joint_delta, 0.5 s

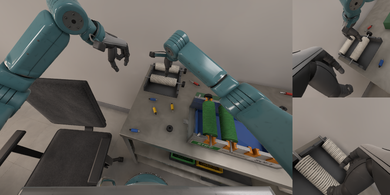R joints 70 13 -53 76 23 -90 56, 640 -116 968, 0 0 -100, 97 -24 -1, 34, tips 15 13 125, 15 81 126, 6 44 75. L joints 77 31 -49 105 63 -89 23, 525 100 1083, 0 0 -100, -80 60 0, 19, tips 15 -23 124, 15 -70 126, 6 -43 75. Torso joints 309. Base. Head 0 52. Camera 143 0 1358, 62 0 -78, 0 -100 0

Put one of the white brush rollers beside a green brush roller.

R484469487436462540533499t500500500i500500500m500500500 L499500501500501501500501t500500500i500500500m500500500 B500500500
